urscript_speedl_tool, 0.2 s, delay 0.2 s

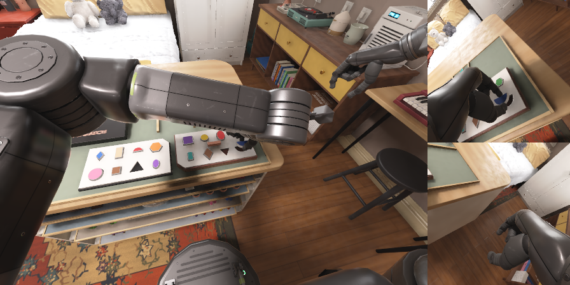R 395 274 418, 0 100 -1, -61 1 79, 24, tips 15 20 124, 15 74 126, 6 43 74, -10 40 66, -22 39 60. L 96 358 273, 0 100 0, 22 0 -97, 5, tips 15 -33 124, 15 -62 125, 6 -45 63, -10 -42 56, -22 -42 51. Base. Camera 418, 3 80 60, 100 -3 0

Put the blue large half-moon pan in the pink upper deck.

speedl(in_tool([0.000, 0.000, 0.000, 0.00, 0.00, 0.00]), a=5) # right
rq_move(190) # right
set_thumb([0.000, 0.000, 0.000]) # right
set_index([0.000, 0.000, 0.000]) # right
set_middle([0.000, 0.000, 0.000]) # right
set_ring([0.000, 0.000, 0.000]) # right
set_little([0.000, 0.000, 0.000]) # right
speedl(in_tool([0.000, 0.000, 0.000, 0.00, 0.00, 0.00]), a=5) # left
rq_move(255) # left
set_thumb([0.000, 0.000, 0.000]) # left
set_index([0.000, 0.000, 0.000]) # left
set_middle([0.000, 0.000, 0.000]) # left
set_ring([0.000, 0.000, 0.000]) # left
set_little([0.000, 0.000, 0.000]) # left
set_base([0.000, 0.000, 0.00])
